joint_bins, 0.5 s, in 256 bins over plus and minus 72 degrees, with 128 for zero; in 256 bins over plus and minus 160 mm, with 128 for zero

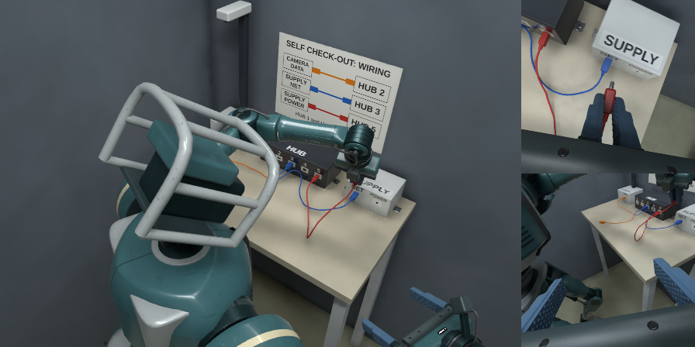R joints 21 61 8 117 -46 88 -49, 338 -226 1126, -3 92 -38, 100 6 5, 110. L joints 96 28 -86 81 -111 95 85, 598 177 1033, 35 24 -91, 57 -82 0, 12. Torso joints 378. Base. Camera -104 -486 1808, 39 67 -64, 87 -49 3

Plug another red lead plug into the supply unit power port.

128 128 128 128 128 128 128 255 116 117 124 110 121 107 111 0 128 128 128 128
